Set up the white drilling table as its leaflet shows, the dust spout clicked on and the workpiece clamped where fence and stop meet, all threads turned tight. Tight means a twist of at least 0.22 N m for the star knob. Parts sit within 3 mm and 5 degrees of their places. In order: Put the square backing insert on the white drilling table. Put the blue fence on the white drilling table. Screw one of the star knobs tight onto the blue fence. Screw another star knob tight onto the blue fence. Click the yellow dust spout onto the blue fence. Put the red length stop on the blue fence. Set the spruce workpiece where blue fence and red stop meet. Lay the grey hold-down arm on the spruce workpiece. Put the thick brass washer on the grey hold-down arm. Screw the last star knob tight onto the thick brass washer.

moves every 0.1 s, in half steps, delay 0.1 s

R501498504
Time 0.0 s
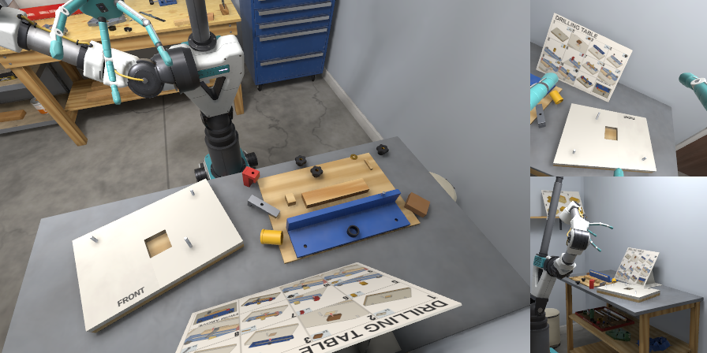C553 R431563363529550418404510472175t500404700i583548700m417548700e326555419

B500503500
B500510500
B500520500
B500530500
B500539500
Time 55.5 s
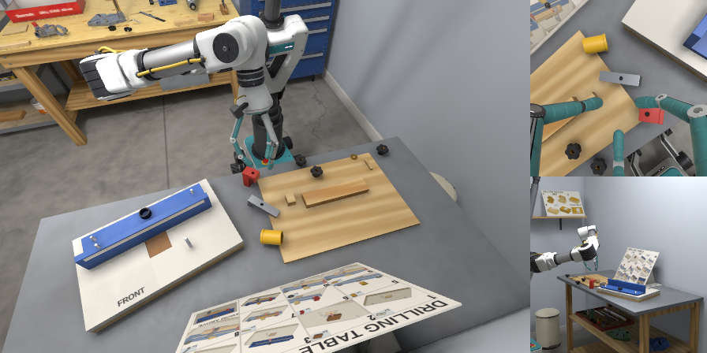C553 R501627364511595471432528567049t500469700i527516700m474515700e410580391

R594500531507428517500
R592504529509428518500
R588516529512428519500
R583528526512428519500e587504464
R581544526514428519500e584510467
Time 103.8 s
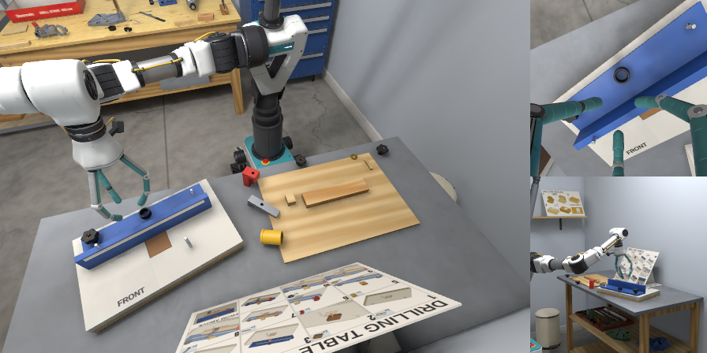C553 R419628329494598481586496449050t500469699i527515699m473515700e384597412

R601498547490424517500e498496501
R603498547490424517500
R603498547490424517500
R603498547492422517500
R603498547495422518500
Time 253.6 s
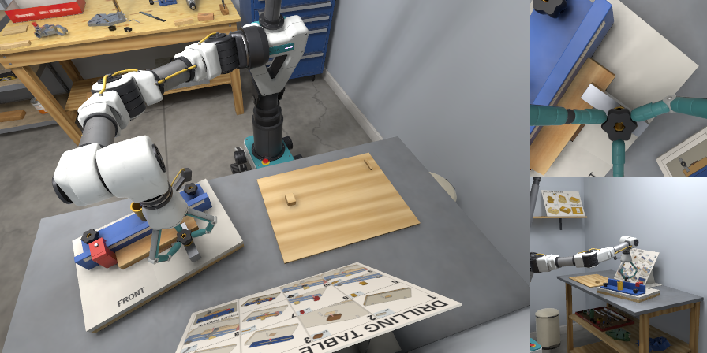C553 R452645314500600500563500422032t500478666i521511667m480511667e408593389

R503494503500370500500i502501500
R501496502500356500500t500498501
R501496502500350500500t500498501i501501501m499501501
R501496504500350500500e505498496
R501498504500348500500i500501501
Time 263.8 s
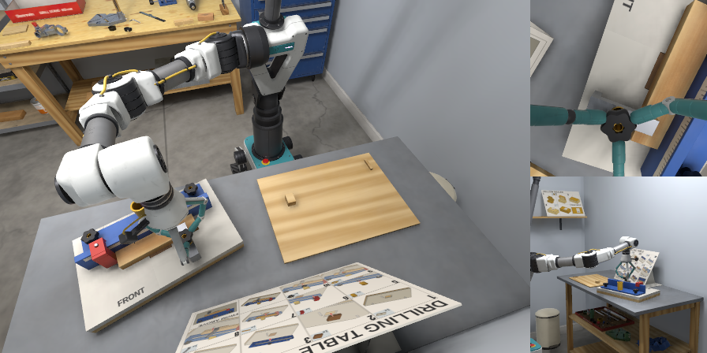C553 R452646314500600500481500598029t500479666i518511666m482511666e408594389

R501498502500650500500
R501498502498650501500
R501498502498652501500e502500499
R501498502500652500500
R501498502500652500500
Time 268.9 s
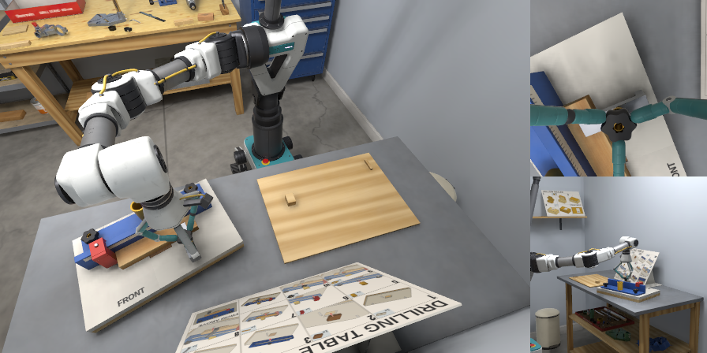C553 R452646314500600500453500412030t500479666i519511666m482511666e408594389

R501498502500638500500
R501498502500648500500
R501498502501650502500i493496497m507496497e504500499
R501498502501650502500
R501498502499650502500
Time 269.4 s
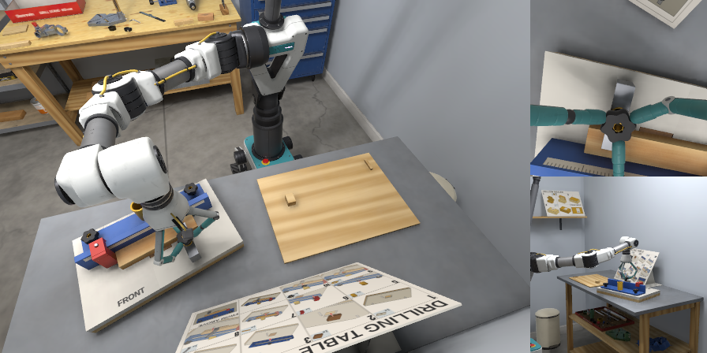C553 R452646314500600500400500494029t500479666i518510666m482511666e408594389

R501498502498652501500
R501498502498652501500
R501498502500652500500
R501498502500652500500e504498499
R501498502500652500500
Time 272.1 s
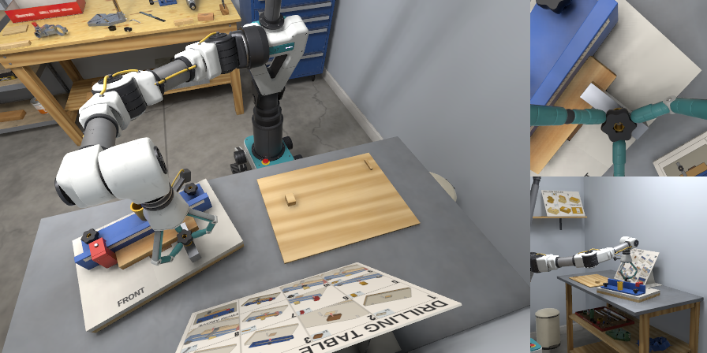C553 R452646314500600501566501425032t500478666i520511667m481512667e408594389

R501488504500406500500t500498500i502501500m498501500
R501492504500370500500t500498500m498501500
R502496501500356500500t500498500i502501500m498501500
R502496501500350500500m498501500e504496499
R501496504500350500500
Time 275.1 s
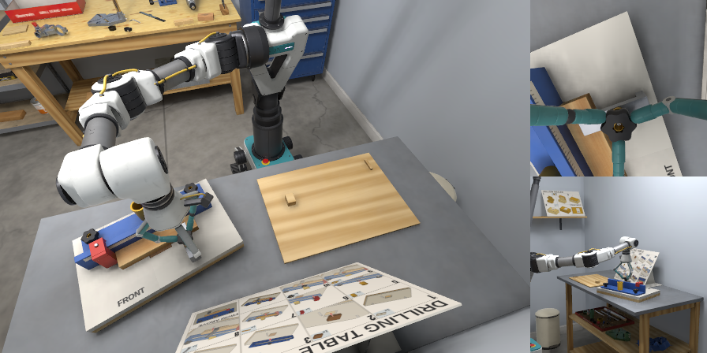C553 R452647314499600500468500405029t500480666i518511666m482510666e408594389

Rt500523485i472483481
R501496502t500522486i474482482m528486482
Rm529486482
R501496502499526498500
R501496502499572498500
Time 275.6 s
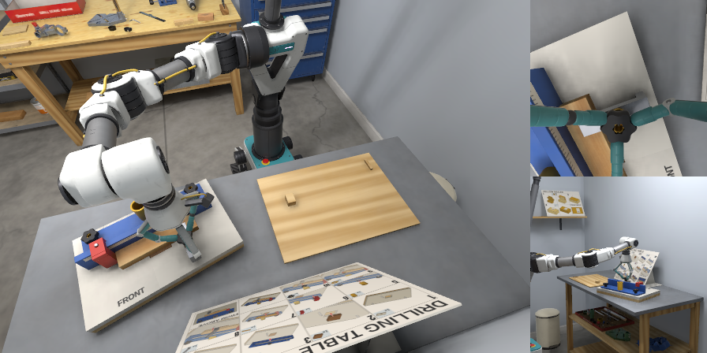C553 R452647314499600500465500406028t500480665i517512666m481509666e408594390

R501496502499614498500
R501496502500638500500
R501496502500646500500t500522487i475481482m530488482
R501496502500650500500
R501496502499650498500e502498499
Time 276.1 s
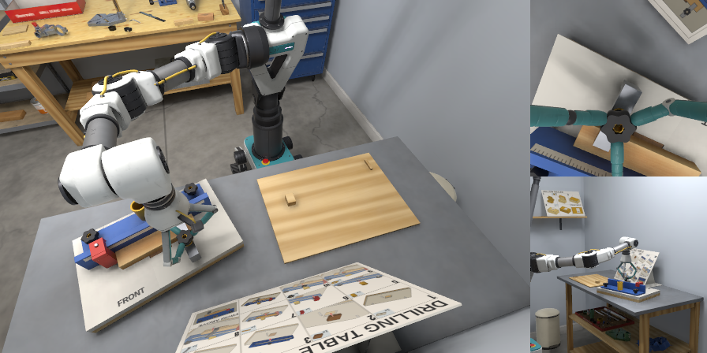C553 R452647314499600500404499471028t500480665i517512666m481509666e408594389

R501496502499652498500
R501496502499652498500
R501496502500652500500
R501496502500650500500
R501496504498650501500
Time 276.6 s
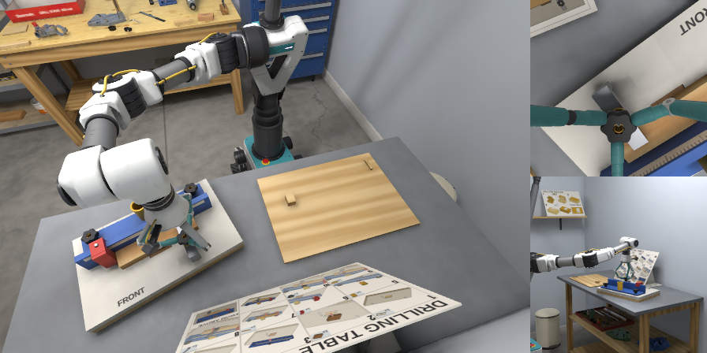C553 R452647314500600501423499563028t500480665i517512666m481509666e408594389

R501496504498650501500
R501496502498650501500i475480481m530489481e502500499
R501496502498652501500
R501496502498652501500
R501496504498634501500
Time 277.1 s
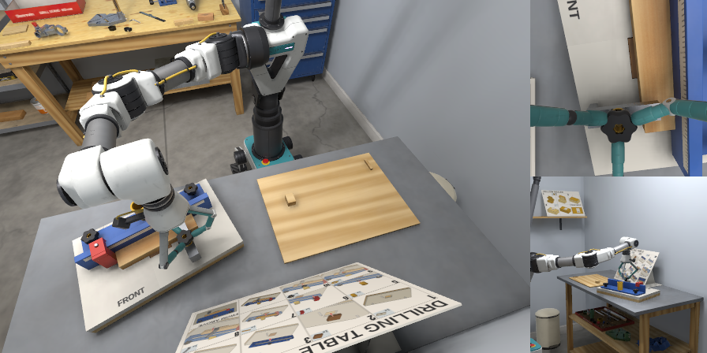C553 R452647314500600500530500595028t500481665i517512666m481510666e408594389

R501496504498600501500
R501496504500572500500
R501496504500554500500
R501496504500548500500t500521488m531489482
R501496504498546501500
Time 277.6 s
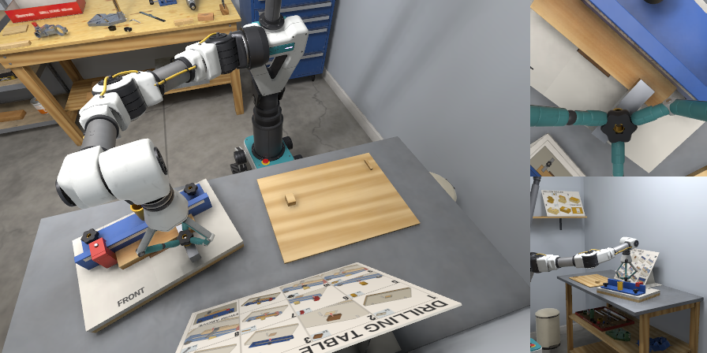C553 R452647314500600501575499566028t500480665i518512666m482510666e408595389

R501496504499546502500
R501496504499546502500
R501496504501546502500e507496496
R501496504500546500500
R501496504498546501500
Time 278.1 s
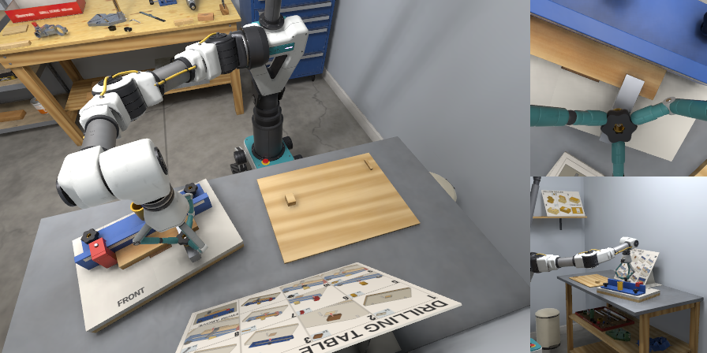C553 R452647314500600501594500535028t500480665i518512666m482510666e408594389

R501496504498546501500
R501496504499546502500
R501496504501546502500i473481480m531490481
R501496504501546502500
R501496504500546500500
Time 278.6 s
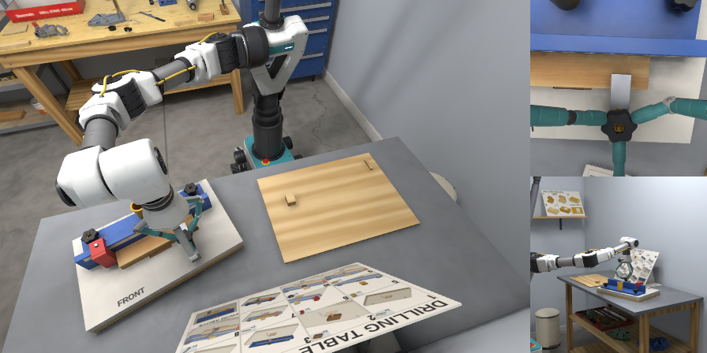C553 R452647314500600501600500505029t500480665i519511666m482511666e408594389

R501496504498546501500
R501496504499546502500
R501496504499546502500
R502496506499546502500
R502496506499546502500i470483480m528487482
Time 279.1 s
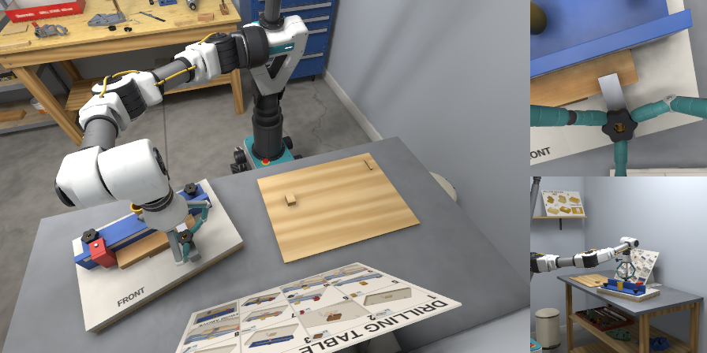C553 R452647313500600500596500473029t500481665i521510666m484513666e408594389

R502496506501546502500
R502496506501546502500
R504496505501546502500
R504496505499546502500
R504496505499548502500t500520489i469485480e505496496
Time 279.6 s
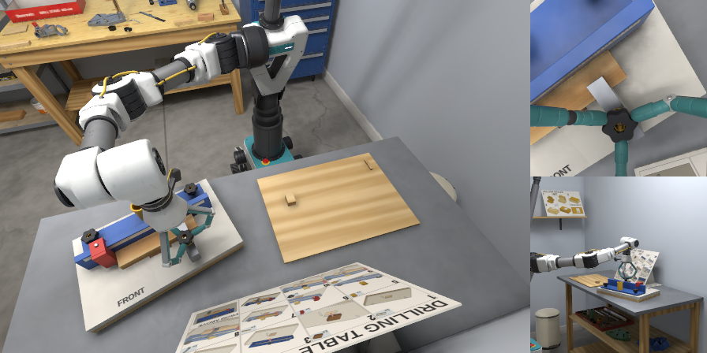C553 R451647314501600501580500440029t500481665i521510666m484513666e408595389

R504496505499542502500
R504496505499532502500
R503496503501524502500
R503496503501518502500i468486479m527485482
R504496505501518502500
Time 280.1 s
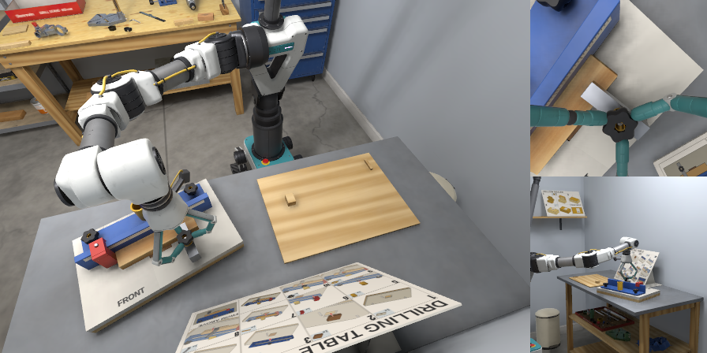C553 R451647314501600500565500424030t500481665i522509666m485514666e408594389

R501496504500500500500
Ri466488479m526483482
hold
hold
hold
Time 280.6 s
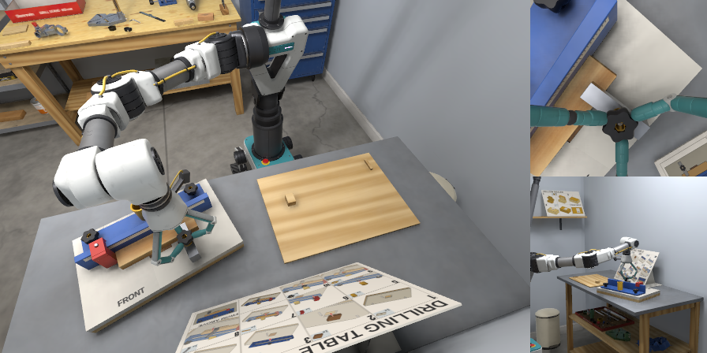C553 R451647314501600500565500424029t500481665i521510666m485513666e407594390

R503494503t500518490i470487481m524485484
R504492505499502504500t500508496i485494493m512492494
R506488505t500499500i499500501m501500501
R504484505499494504500i500500501m499500500
R504484505501454502500t500499499i501501500m499501499
R503486503501410502500t500499499i502501499m499501499
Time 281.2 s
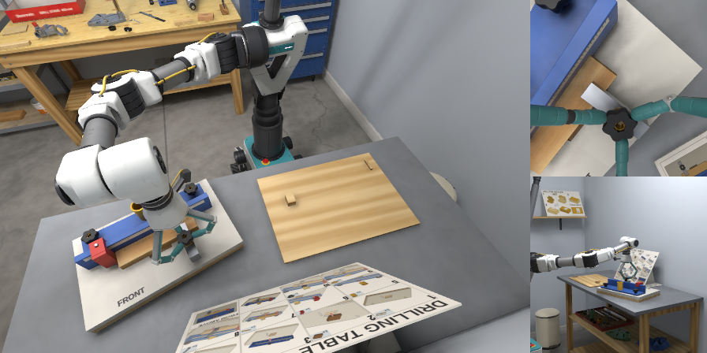C553 R451646314500600500567500426032t500478666i522510668m483514667e408594389

R502492501500376500500t500497499i503502499m498501499
R502496501500362500500t500497500i502501500
R501498502500356500500m497501500
R501498504500356500500t500499501i499500500m497500500
R501498504502354499500t500498502i499501500m497499501e505498496
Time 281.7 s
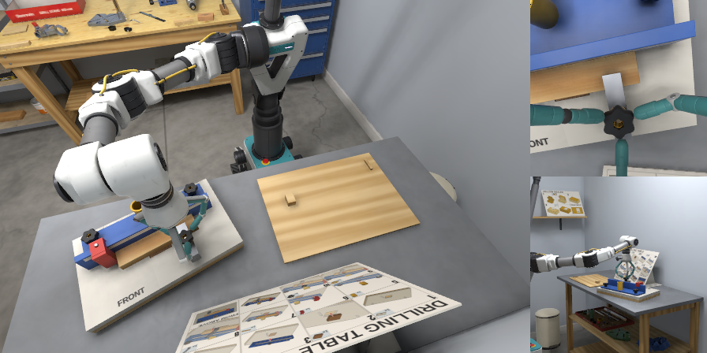C553 R452645314499600500600501496038t500476665i524512667m481515666e408594389

R501498504502354501500
R501498502500354500500m498499501
R501502502500362500500t500502500i498499500m501498500
R501506502500402500500t500504500i496498500m504497500
R501506504500446500500t500504500i496498500m504497500
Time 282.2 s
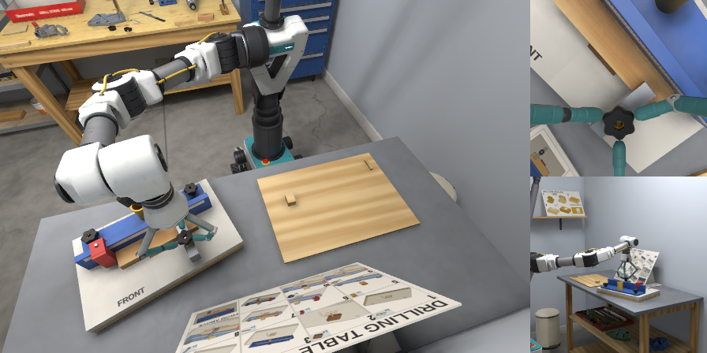C553 R452645314499600500547500588038t500475667i522512667m478513667e408594389

R501504504t500504500i496498500m504497500
Rt500501500i499500500m500499500
Rt500509495i489494494m511494494
Rt500518489i479488487m521488487
Rt500524484i473484482m528484481
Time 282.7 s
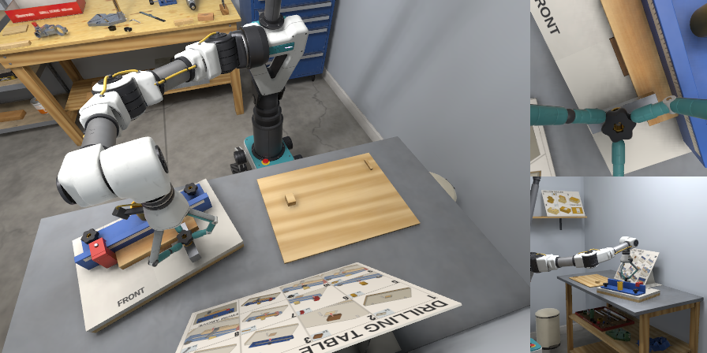C553 R452646314499600500533500594031t500479666i519511666m480511667e408594389

Rt500522486
hold
hold
R501498504498516501500m528485482
R501496504498532501500
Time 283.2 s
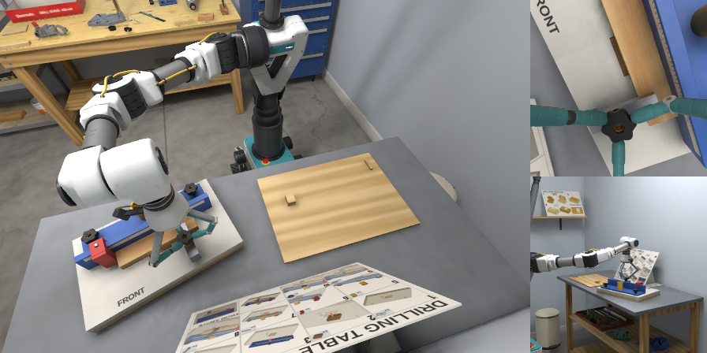C553 R452647314499600501534499594030t500480665i520511666m481511666e408594389

R501496504498544501500
R499498504498550501500i471486482
R499498504498550501500
R499498504496550501500
R499498504496542501500
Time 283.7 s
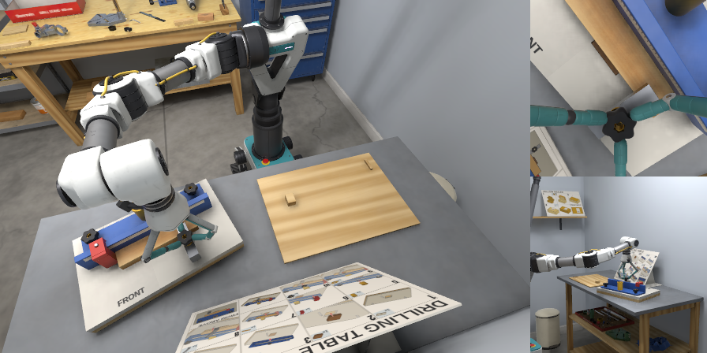C553 R452646314499600501561499579031t500480665i522509666m483513666e409594389

R499498504496532501500t500521487i469488482m525482482
R497498505498524501500
R497498505498520501500
R501496504500498500500i468490481m524480482
hold
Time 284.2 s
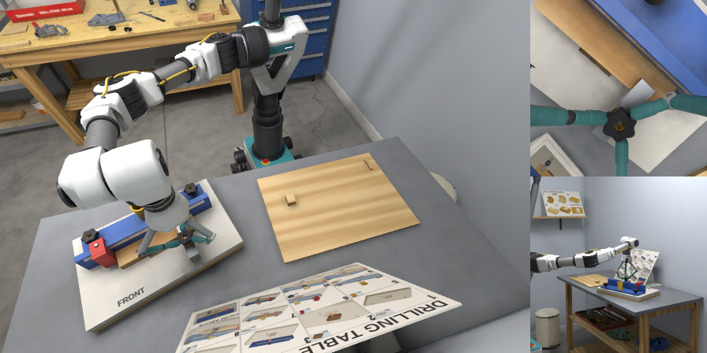C553 R452646313499600502572499570031t500480665i522509666m483514666e409594388

hold
hold
Rt500521488i467490481
R501496504498504501500
R501496504498516501500
R501496504498530501500
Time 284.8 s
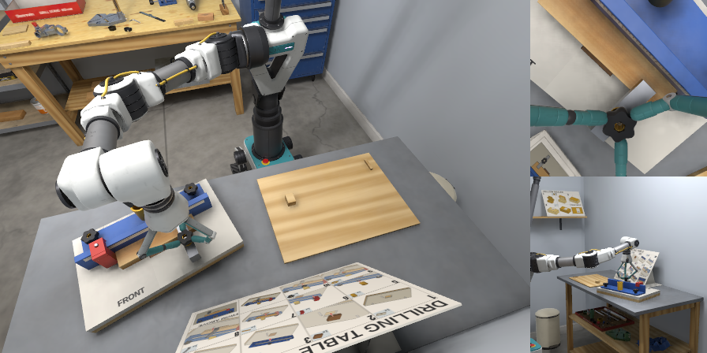C553 R452646314499600502569499572031t500480665i522509666m483513666e409594388

R501496504498530501500
Ri467492481m524479482
R501496504500494500500
hold
hold
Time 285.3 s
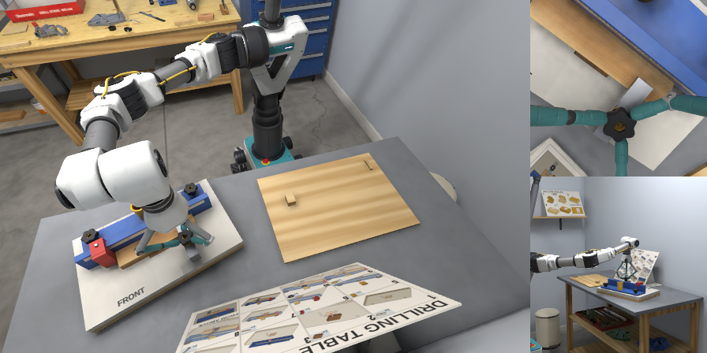C553 R452646314500600503575498566031t500480665i522509666m483513666e409595388

Ri466491480
hold
Rt500513493i479492489m516487490
Rt500502499i496499499m503497499
Rt500499500i500500501m500500501
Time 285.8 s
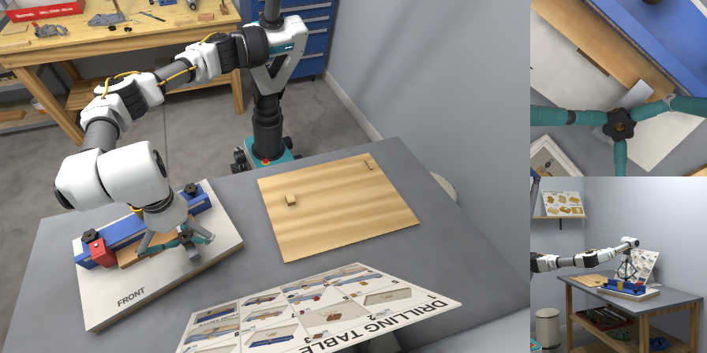C553 R452646314500600503573498568031t500479665i521509667m482513666e409595388

Rt500499500i501501500m499501500
Rt500499500i502501500m498501500
Rt500498500i502502500m497501500
Rt500498499
hold
Rt500499500m499500500
Rt500499501i500501500m498500500
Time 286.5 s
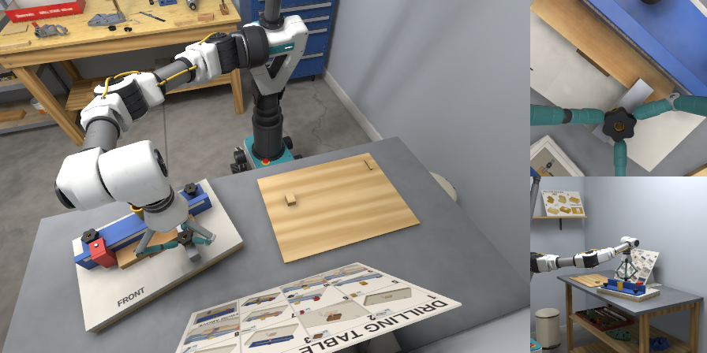C553 R452646314500600502574499567039t500475666i524512667m478514667e409595388

Rt500498502i499501500
hold
Rt500499501i500501500m499499500
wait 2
R501484504t500495504i504503504m496503504
R501468504t500489519i509505519m491505519
R502442508498496501500t500487530i508505529m492505529
R503424512494492502500t500490522i507504521m492504521
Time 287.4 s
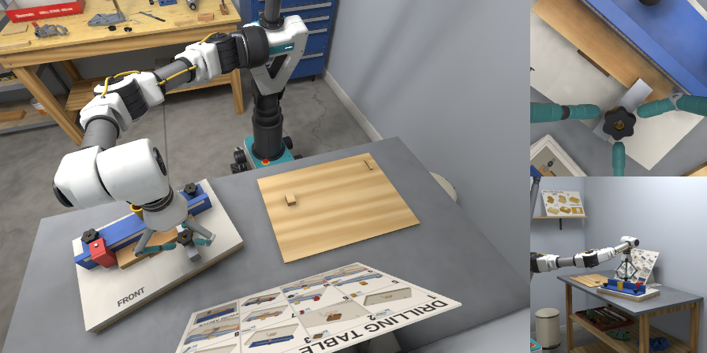C553 R452644314500600502574499567060t500464682i532518682m469518682e410593388

R503414524490484503500t500485511i513508512m486508512
R504414536485476504500t500482503i517510504m483510504
R503420547481468506500t500485501i514508502m486508502
R504426555479464506500i507504500
R504430557477460507500
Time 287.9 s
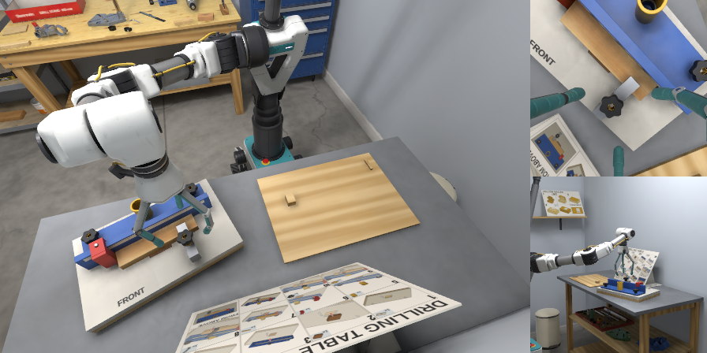C553 R452629318498600494565506576105t500441700i551529700m449529699e407589391

R505432559477460507500
R504436557477460507500
R503442553479464506500
R502454541485472504500
R502466529488480503500
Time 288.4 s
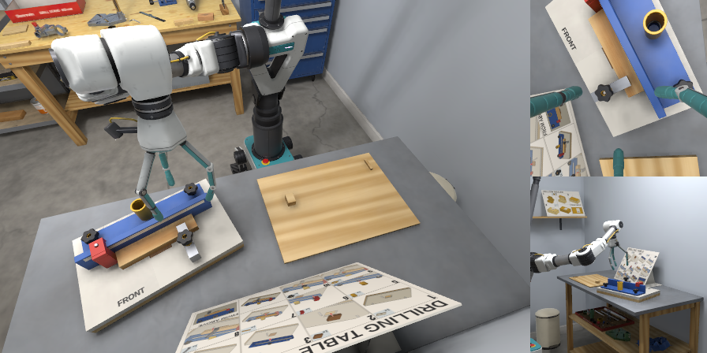C553 R453614329497597475538524589109t500439699i553530699m447530700e397587400

R503480518
hold
hold
hold
hold
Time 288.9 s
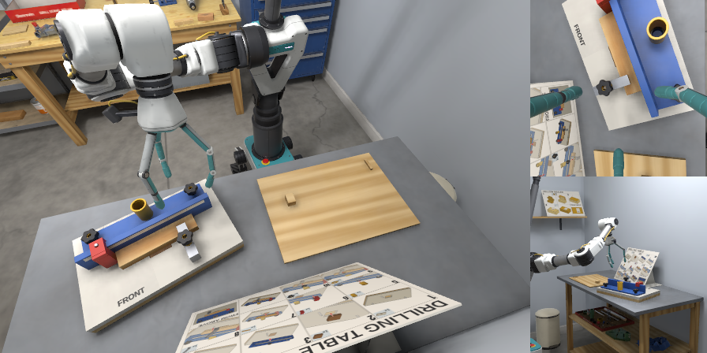C553 R453611331498596471532528590109t500439699i553530699m447530700e396587401

hold
hold
hold
hold
hold
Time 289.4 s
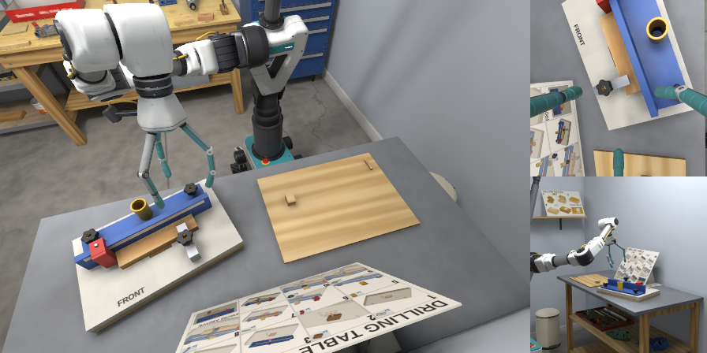C553 R453611331498596471532528590109t500439699i553530699m447530700e396587401

hold
hold
hold
hold
hold
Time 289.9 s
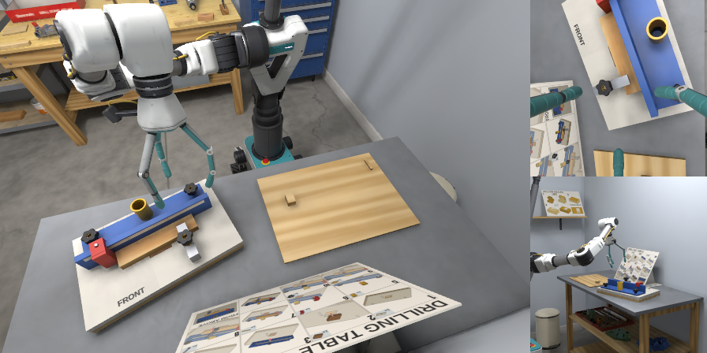C553 R453611331498596471532528590109t500439699i553530699m447530700e396587401

done
